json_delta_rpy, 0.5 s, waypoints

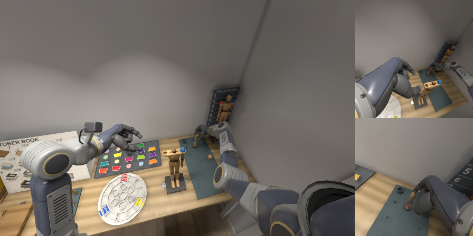R 652 -267 912, 2 42 -91, 100 0 2, 13, tips 15 27 124, 15 67 125, 6 44 70, -10 41 62, -22 40 55. L 429 51 1243, 0 -71 -70, -100 0 0, 23, tips 15 -20 124, 15 -74 126, 6 -43 74, -10 -40 66, -22 -39 59. Base. Camera 115 -18 1633, 71 -16 -69, -21 -98 0

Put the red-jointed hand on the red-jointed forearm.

{"right": {"position": {"x": -3.4, "y": -21.3, "z": 12.4}, "rotation": {"roll": -0.2, "pitch": 0.1, "yaw": 0.0}, "grip": 0.15, "thumb": {"thumb_x": -0.1, "thumb_y": 0.5, "thumb_z": 0.0}, "index": {"index_x": -0.1, "index_y": -0.3, "index_z": -0.1}, "middle": {"middle_x": 0.2, "middle_y": 0.3, "middle_z": 4.0}, "ring": {"ring_x": 0.0, "ring_y": 0.0, "ring_z": 3.6}, "little": {"little_x": -0.1, "little_y": -0.3, "little_z": 3.7}}, "left": {"position": {"x": 0.1, "y": 0.1, "z": -0.2}, "thumb": {"thumb_x": 0.0, "thumb_y": 0.5, "thumb_z": 0.3}, "index": {"index_x": -0.1, "index_y": 0.6, "index_z": 0.0}, "middle": {"middle_x": -0.1, "middle_y": -0.2, "middle_z": 0.3}, "ring": {"ring_x": 0.0, "ring_y": 0.0, "ring_z": 0.1}, "little": {"little_x": 0.2, "little_y": 0.0, "little_z": -0.3}}, "base": {"forward": 0.2, "left": 0.0, "turn_left": 0.0}}
